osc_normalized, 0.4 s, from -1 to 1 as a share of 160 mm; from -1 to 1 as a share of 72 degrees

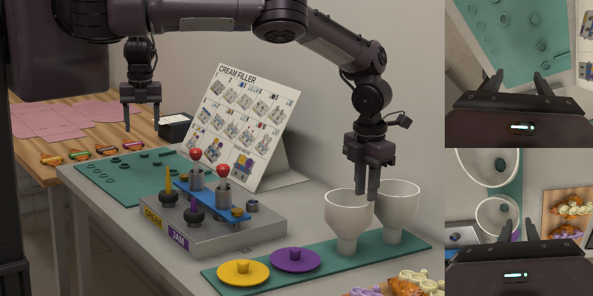R 598 -327 1020, 0 0 -100, 1 -100 0, 28. L 385 345 1017, 0 0 -100, 91 -40 0, 66. Base. Camera -366 -1400 1613, 47 82 -33, 87 -50 -1

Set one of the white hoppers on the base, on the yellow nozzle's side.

[0.009, 0.006, -0.202, 0.000, 0.000, 0.000, 0.50, 0.000, 0.000, 0.000, 0.000, 0.000, 0.000, -0.20, 0.000, 0.000, 0.000]
